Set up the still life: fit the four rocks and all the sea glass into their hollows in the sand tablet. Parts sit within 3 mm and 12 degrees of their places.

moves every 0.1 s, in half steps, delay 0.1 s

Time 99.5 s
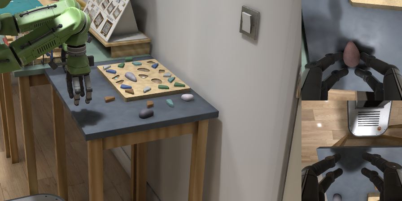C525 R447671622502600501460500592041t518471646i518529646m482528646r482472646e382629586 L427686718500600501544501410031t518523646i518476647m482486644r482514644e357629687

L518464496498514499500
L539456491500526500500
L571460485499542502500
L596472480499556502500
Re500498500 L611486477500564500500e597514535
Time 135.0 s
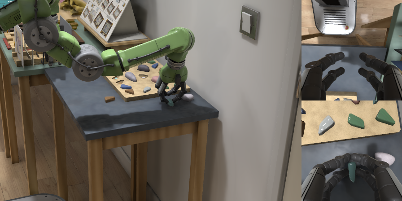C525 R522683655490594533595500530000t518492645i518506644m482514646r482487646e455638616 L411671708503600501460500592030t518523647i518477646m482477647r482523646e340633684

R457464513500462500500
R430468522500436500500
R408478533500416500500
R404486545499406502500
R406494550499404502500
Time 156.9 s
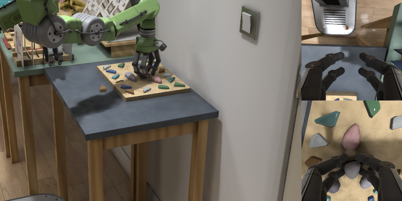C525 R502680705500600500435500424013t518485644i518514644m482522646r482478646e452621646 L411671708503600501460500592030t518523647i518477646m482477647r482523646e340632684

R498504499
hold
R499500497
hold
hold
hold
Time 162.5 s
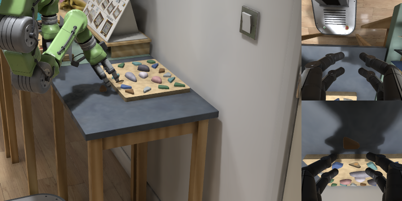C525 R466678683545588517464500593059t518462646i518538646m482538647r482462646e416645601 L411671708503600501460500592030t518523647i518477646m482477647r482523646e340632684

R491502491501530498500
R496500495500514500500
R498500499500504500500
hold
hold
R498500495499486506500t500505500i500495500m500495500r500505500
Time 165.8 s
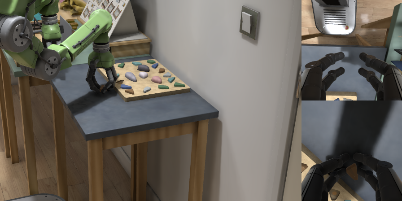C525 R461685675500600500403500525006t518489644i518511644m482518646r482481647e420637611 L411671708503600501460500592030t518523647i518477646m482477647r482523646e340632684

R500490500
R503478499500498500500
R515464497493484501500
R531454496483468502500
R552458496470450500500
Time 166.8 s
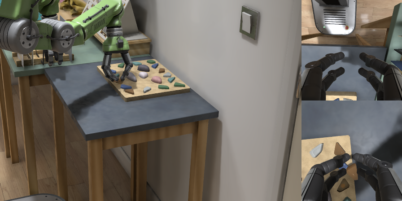C525 R477673673514594467408500461005t518489644i518511644m482518646r482481647e430620627 L411671708503600501460500592030t518523647i518477646m482477647r482523646e340632684

R504498497468424470500e463526472
R492498498472424467500
R480498496478426464500
R467500494485426460500
R455504492490426459500
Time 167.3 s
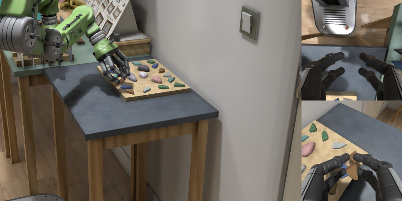C525 R479672672562572470457500410005t518489644i518511644m482518646r482481647e420625617 L411671708503600501460500592030t518523647i518477646m482477647r482523646e340632684

R446508492495426459500
R439516491501430460500
R440524489507436465500
R455524492506452476500
R473520495506470485500
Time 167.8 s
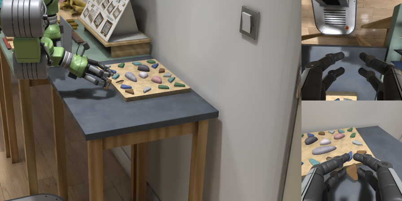C525 R465674672589541521523500403005t518489644i518511644m482518646r482481647e420628585 L411671708503600501460500592030t518523647i518477646m482477647r482523646e340632684

R488512498
R496504500501496498500
R500502500500500500500
hold
R500500500
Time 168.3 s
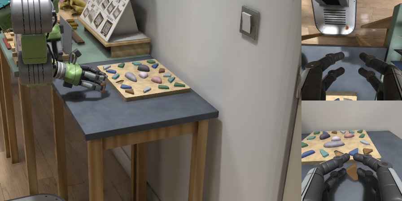C525 R461676672587534534536500407005t518489644i518511644m482518646r482481647e423629580 L411671708503600501460500592030t518523647i518477646m482477647r482523646e340632684

R500500500
R500506500e501510498
R498510499
R498510499
R498508499
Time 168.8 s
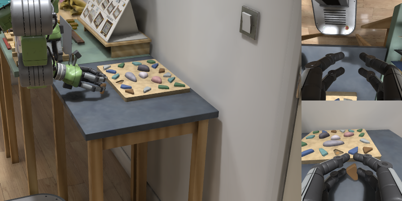C525 R461677672587535534536500407005t518489644i518511644m482518646r482481647e424631580 L411671708503600501460500592030t518523647i518477646m482477647r482523646e340633684

R496506498
R493502496
R488502496
R487504495
R487504495
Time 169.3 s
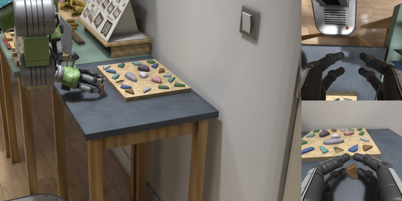C525 R459679671588534534536500407005t518489644i518511644m482518646r482481647e425631580 L411671708503600501460500592030t518523647i518477646m482477647r482523646e340633684

R488504493
R486506493
R488508493
R489510494
R491510495
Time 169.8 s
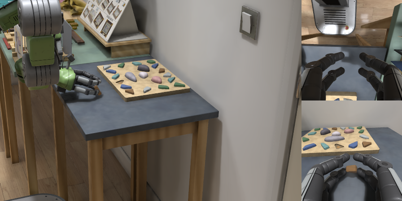C525 R456680670588534534536500407005t518489644i518511644m482517646r482481647e427631581 L411671708503600501460500592030t518523647i518477646m482477647r482523646e340633684

R494508499499500502500t500501500i500498500m500493498r500507498
R496508500498500504500t500502500
Rt500496503i500505503m500506503r500496503
Rt500495502r500495503
Rr500496502
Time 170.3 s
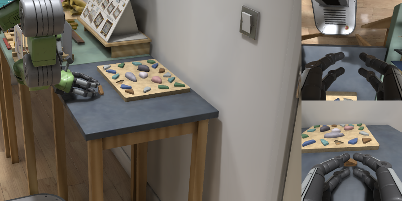C525 R454682669587536534536500407008t518488646i518512646m482511645r482488646e427631582 L411671708503600501460500592030t518523647i518477646m482477647r482523646e340633684

hold
Rt500497500i500503500m500503500r500497500
R500498500t500492500i500508500m500508500r500492500
Rt500487500i500513500m500513500r500487500
Rt500487500i500513500m500513500r500487500e501508498
R500502500i500509500m500509500r500491500
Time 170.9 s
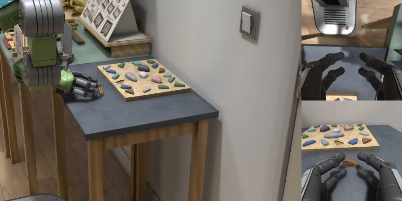C525 R454682669587536534536500407028t518477647i518522647m482522647r482478647e427631582 L411671708503600501460500592030t518523647i518477646m482477647r482523646e340633684

hold
R500498500
R500494500
R500486500499500502500
R504482502493500517500
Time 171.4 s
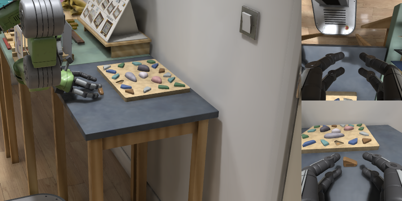C525 R454681669587536534536500407045t518469647i518531647m482530647r482470647e428632581 L411671708503600501460500592030t518523647i518477646m482477647r482523646e340633684

R508482502487500534500
R512484502477502553500
R515486506471502568500
R513492509473500574500
R511498510475498568500
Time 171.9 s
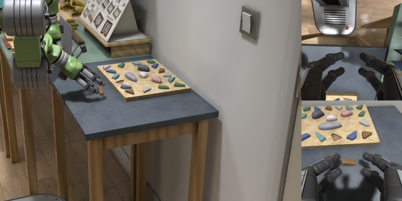C525 R456678669566571524535499406045t518469647i518531647m482531647r482469647e419631578 L411671708503600501460500592030t518523647i518477646m482477647r482523646e340633684

R510500507482498552500
R507502504488498532500
hold
R501500498498500504500
hold
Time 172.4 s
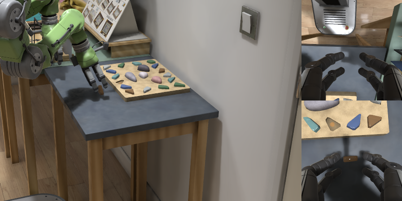C525 R457679671532594513537500407045t518469647i518531647m482531647r482469647e412629591 L411671708503600501460500592030t518523647i518477646m482477647r482523646e340633684

R498500499
R497500501500502500500t500499500i500501500m500501500r500499500
R498500504498514504500e507510517
R497498505497532510500
R494498511497556519500
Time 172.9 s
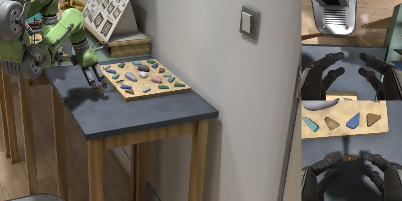C525 R457679671531594511532500405046t518469647i518531647m482531647r482469647e412630592 L411671708503600501460500592030t518523647i518477646m482477647r482523646e340633684

R493496514498578526500
R494496515502588530500
R497496514507590531500
R499496511512590529500
R499496506516588526500
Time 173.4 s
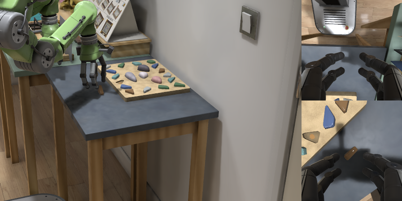C525 R455678674509600497462501407047t518468647i518531647m482531647r482469647e418630607 L411671708503600501460500592030t518523647i518477646m482477647r482523646e340633684

R500496504520584522500
R501498503520576517500
R502498501515556510500
R500498500509534505500
R500500500505516503500
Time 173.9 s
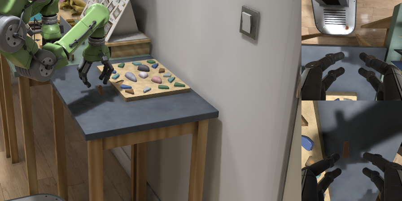C525 R455677676493599514410500456047t518468647i518531647m482531647r482469647e417637606 L411671708503600501460500592030t518523647i518477646m482477647r482523646e340633684

R500500500
hold
hold
R501510498
R503518499
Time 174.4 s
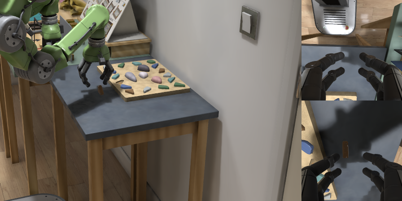C525 R455678676493598516407500462047t518468647i518531647m482531647r482469647e417638605 L411671708503600501460500592030t518523647i518477646m482477647r482523646e340633684

R503520499
R501522498
R495512497
R489502494
R489496494
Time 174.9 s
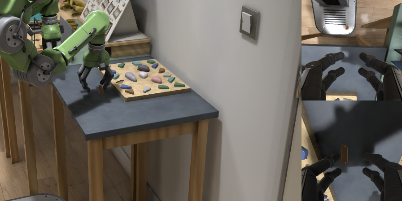C525 R454682676493598516407500462047t518468647i518531647m482531647r482469647e416640605 L411671708503600501460500592030t518523647i518477646m482477647r482523646e340633684

R489494494
R487492495
R485492494
R483494493
R482498491
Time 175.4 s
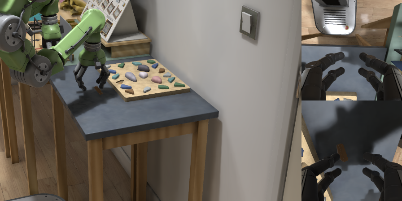C525 R451681674493598516407500462047t518468647i518531647m482531647r482469647e415639602 L411671708503600501460500592030t518523647i518477646m482477647r482523646e340633684

R484498492
R483500493
R483502493
R488504493
R493496496
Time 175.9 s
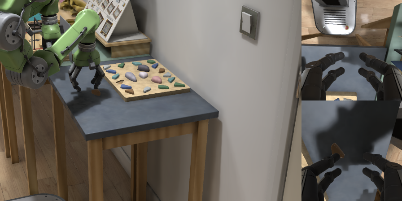C525 R446681672493598516407500462047t518468647i518531647m482531647r482469647e413639599 L411671708503600501460500592030t518523647i518477646m482477647r482523646e340633684

R496490498
R500486500
R502484501
R500490500
hold
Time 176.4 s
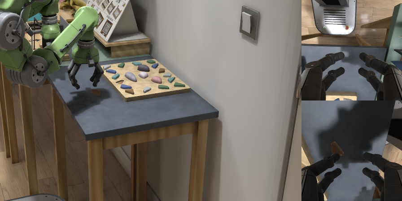C525 R446678672493598516407500462047t518468647i518531647m482531647r482469647e413638598 L411671708503600501460500592030t518523647i518477646m482477647r482523646e340633684

R500498500
hold
R502500501500498500500t500503500i500498500m500498500r500502500
R508502502504492502500i500495499m500495499r500505499
R519504503509486505500t500502500i500498500m500498500r500502500
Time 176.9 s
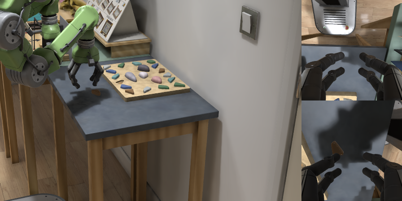C525 R446677672493598517408500461045t518470647i518531647m482530647r482470647e413638599 L411671708503600501460500592030t518523647i518477646m482477647r482523646e340633684

R531506505516478508500t500503499i500496499m500496499r500504499
R538506509519472510500t500501500i500501500m500501500r500499500
R534506509516476508500t500499500i500501500
R522504505511486506500t500499501
R511500501504494502500t500499500
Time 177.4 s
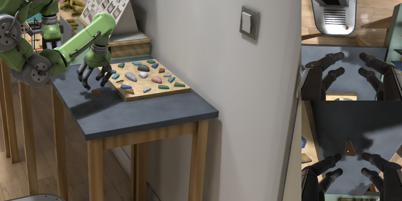C525 R454679674481594527418500443041t518471646i518528646m482529646r482471646e414639603 L411671708503600501460500592030t518523647i518477646m482477647r482523646e340633684

hold
R500500500501500498500
hold
R498500499500500500500
R498502499t500502500i500498500m500498500r500502500
R500516500t500508500i500492500m500492500r500508500
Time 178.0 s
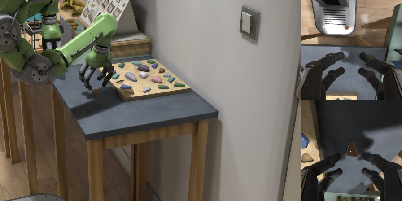C525 R454679674480594528419500442042t518471646i518529646m482529646r482471646e415639604 L411671708503600501460500592030t518523647i518477646m482477647r482523646e340633684

R500528500t500511500i500489500m500489500r500511500
R498522499t500511500i500489500m500489500r500511500
R498512499t500502500i500498500m500498500r500502500
Rt500504499i500494498m500494498r500506498
Rt500506498i500491497m500492497r500508497
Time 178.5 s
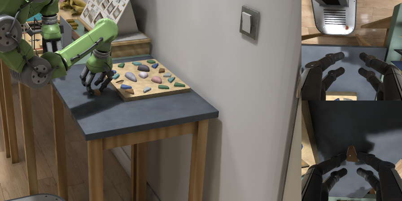C525 R454684674480594528419500442019t518482646i518518646m482518646r482482646e414641603 L411671708503600501460500592030t518523647i518477646m482477647r482523646e340633684

Rr500508498
Rt500504499i500494499m500497500r500503500
Rr500501500
Rt500505498i500493498m500499500r500501500
hold
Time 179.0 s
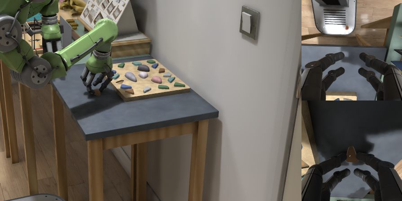C525 R454684674480594528419500442017t518483646i518516646m482511645r482489644e414641603 L411671708503600501460500592030t518523647i518477646m482477647r482523646e340633684

hold
R501494498t500506499i500492498m500498500r500501500
R500486500500496500500r500501500
R504476505500482500500
R511472510500462500500i500491497r500501500
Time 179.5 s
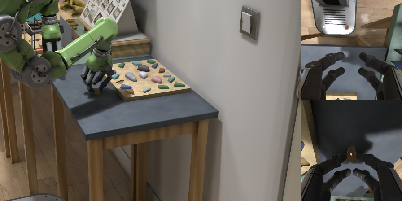C525 R454682674479594527421500439016t518484647i518516647m482509644r482490644e415640603 L411671708503600501460500592030t518523647i518477646m482477647r482523646e340633684

R518476516500436500500
R525482522499416502500
R529490527500406500500
R532496526500404500500
R531500523500404500500
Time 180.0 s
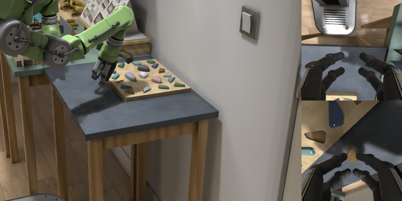C525 R460677680466594507479500402016t518484647i518516647m482509644r482491644e428630617 L411671708503600501460500592030t518523647i518477646m482477647r482523646e340633684

R533500524500404500500
R533500524500404500500
R535500523503406499500
R534500520503410499500e520472551
R529500518500420500500e513484543
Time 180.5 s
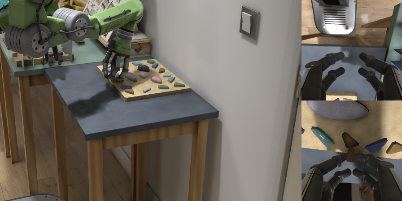C525 R470677686473594478564500423016t518484647i518516647m482509644r482491644e440614636 L411671708503600501460500592030t518523647i518477646m482477647r482523646e340633684

R520500513500442500500e506492528
R511500508503464499500
R505500503503482499500
R501498498
hold
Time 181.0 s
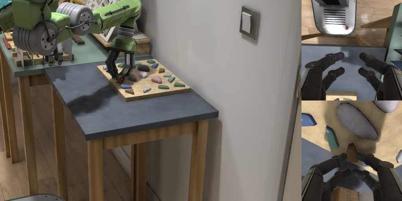C525 R475677688484594470589500454016t518484647i518516647m482509644r482491644e442611644 L411671708503600501460500592030t518523647i518477646m482477647r482523646e340633684

hold
R499510497500500500500t500504498i500493498
R499518497t500501499i500498499
R499514497t500499500i500501500m500501500r500499500
R499506497t500499500m500502500r500498500
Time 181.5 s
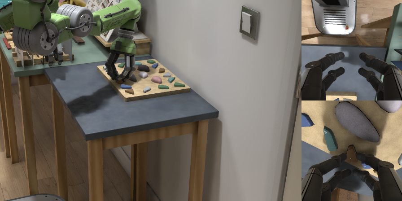C525 R475680688484594469589500454018t518483647i518517647m482509644r482491644e442613643 L411671708503600501460500592030t518523647i518477646m482477647r482523646e340633684

Rt500498500i500502500m500503500r500497500
Rt500497500i500503500m500503500r500497500
R498496499t500494500i500507500m500507501r500493501
R501486498500502500500t500487500i500514500m500514502r500486502
R508472502499516502500t500485500i500516500m500519502r500481502
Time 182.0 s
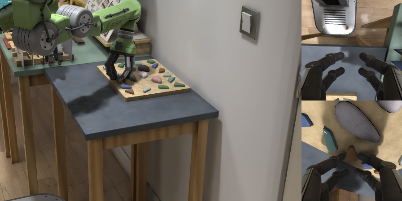C525 R475679688484594470589500454027t518478647i518521646m482515645r482485645e442613643 L411671708503600501460500592030t518523647i518477646m482477647r482523646e340633684

R518460505497536501500t500485500i500517500m500521501r500479501
R532452508497558501500t500485500i500517500m500521501r500479501
R545446510496574503500t500484500i500517500m500520500r500480500
R554440513498582504500i500511500m500514500r500486500
R556440514498586504500
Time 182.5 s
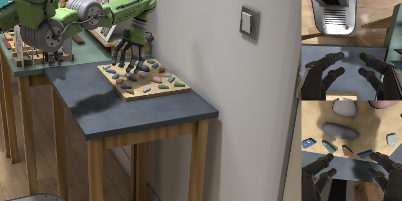C525 R483667691469593479556500417078t518453647i518547647m482545647r482455647e450607645 L411671708503600501460500592030t518523647i518477646m482477647r482523646e340633684

R556440514498586504500
R556442514500584504500
R558450515500584504500
R558460515501584503500
R553472512503580504500e523522478
